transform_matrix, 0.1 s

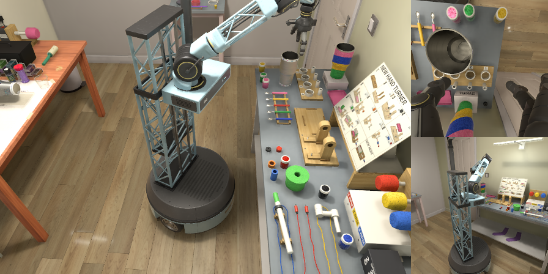R 429 653 230, 0 3 -100, -42 91 2, 122, tips 0 -76 176, 30 125 157, 0 70 178, -30 125 156. Base. Camera 743 -1064 1132, -35 62 -70, 88 47 -3
matrix: -0.909 -0.418 -0.001 0.429 -0.418 0.908 0.026 0.653 -0.010 0.024 -1.000 0.230; gripper: 0.122; thumb: 0.000 -0.076 0.176; index: 0.030 0.125 0.157; middle: 0.000 0.070 0.178; ring: -0.030 0.125 0.156
base: 0.000 0.000 0.000

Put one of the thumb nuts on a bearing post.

matrix: -0.936 -0.347 0.054 0.473 -0.344 0.937 0.058 0.703 -0.071 0.036 -0.997 0.197; gripper: 0.107; thumb: 0.000 -0.069 0.176; index: 0.030 0.124 0.157; middle: 0.000 0.059 0.178; ring: -0.030 0.124 0.157
